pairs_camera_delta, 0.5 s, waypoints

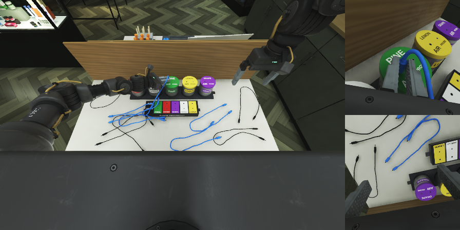R 301 -129 445, 0 46 89, -100 0 0, 110. L -35 -231 745, 75 -30 59, 58 72 -38, 12. Base. Head 0 63. Camera 708, 0 -45 -89

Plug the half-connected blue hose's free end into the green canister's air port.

R: position x=-1 y=+1 z=-1 rotation rx=+0.1 ry=+0.0 rz=+0.0 | L: position x=-1 y=+6 z=+4 rotation rx=+1.3 ry=+1.1 rz=-0.1 grip=-12
